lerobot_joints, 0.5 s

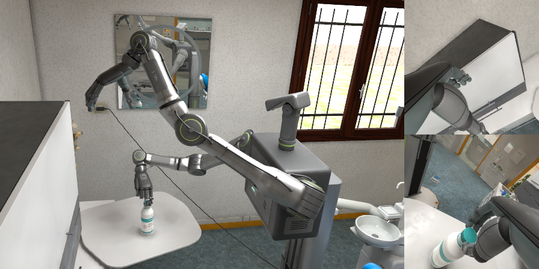R joints 27 45 67 86 -108 -98, 568 -487 206, 0 13 -99, -18 98 13, 29, tips 18 31 148, 28 78 149, 7 79 149, -12 51 66, -26 50 61. L joints 118 3 39 12 -116 30, 706 -81 880, 0 0 -100, -100 0 0, 114, tips 18 13 147, 25 -124 148, 5 -124 149, -15 -125 145, -33 -123 122. Torso joints 929. Camera 635 1112 1257, -20 -91 -38, -98 19 5
{"right_j1.pos": 27.0, "right_j2.pos": 44.9, "right_j3.pos": 66.9, "right_j4.pos": 86.2, "right_j5.pos": -108.1, "right_j6.pos": -97.9, "right_grip.pos": 26, "right_thumb_x.pos": 18.1, "right_thumb_y.pos": 31.3, "right_thumb_z.pos": 147.7, "right_index_x.pos": 28.4, "right_index_y.pos": 78.2, "right_index_z.pos": 148.9, "right_middle_x.pos": 6.8, "right_middle_y.pos": 78.6, "right_middle_z.pos": 148.9, "right_ring_x.pos": -11.8, "right_ring_y.pos": 50.9, "right_ring_z.pos": 66.5, "right_little_x.pos": -26.2, "right_little_y.pos": 49.8, "right_little_z.pos": 60.8, "left_j1.pos": 118.4, "left_j2.pos": 3.0, "left_j3.pos": 39.4, "left_j4.pos": 12.0, "left_j5.pos": -115.8, "left_j6.pos": 30.1, "left_grip.pos": 100, "left_thumb_x.pos": 17.9, "left_thumb_y.pos": 12.6, "left_thumb_z.pos": 147.0, "left_index_x.pos": 25.1, "left_index_y.pos": -124.1, "left_index_z.pos": 148.4, "left_middle_x.pos": 4.8, "left_middle_y.pos": -124.5, "left_middle_z.pos": 149.1, "left_ring_x.pos": -14.9, "left_ring_y.pos": -125.1, "left_ring_z.pos": 144.7, "left_little_x.pos": -33.4, "left_little_y.pos": -122.9, "left_little_z.pos": 122.4, "t1.pos": 928.5}

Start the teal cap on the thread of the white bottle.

{"right_j1.pos": 26.5, "right_j2.pos": 43.7, "right_j3.pos": 71.6, "right_j4.pos": 79.2, "right_j5.pos": -108.2, "right_j6.pos": -95.0, "right_grip.pos": 13, "right_thumb_x.pos": 19.1, "right_thumb_y.pos": 46.2, "right_thumb_z.pos": 143.9, "right_index_x.pos": 27.3, "right_index_y.pos": 71.4, "right_index_z.pos": 147.3, "right_middle_x.pos": 7.4, "right_middle_y.pos": 71.4, "right_middle_z.pos": 146.1, "right_ring_x.pos": -12.1, "right_ring_y.pos": 50.3, "right_ring_z.pos": 66.6, "right_little_x.pos": -25.7, "right_little_y.pos": 49.8, "right_little_z.pos": 60.9, "left_j1.pos": 118.4, "left_j2.pos": 2.9, "left_j3.pos": 39.3, "left_j4.pos": 12.0, "left_j5.pos": -115.8, "left_j6.pos": 30.2, "left_grip.pos": 100, "left_thumb_x.pos": 17.9, "left_thumb_y.pos": 12.6, "left_thumb_z.pos": 147.0, "left_index_x.pos": 25.1, "left_index_y.pos": -124.1, "left_index_z.pos": 148.4, "left_middle_x.pos": 4.8, "left_middle_y.pos": -124.5, "left_middle_z.pos": 149.1, "left_ring_x.pos": -14.9, "left_ring_y.pos": -125.1, "left_ring_z.pos": 144.7, "left_little_x.pos": -33.4, "left_little_y.pos": -122.9, "left_little_z.pos": 122.4, "t1.pos": 928.6}
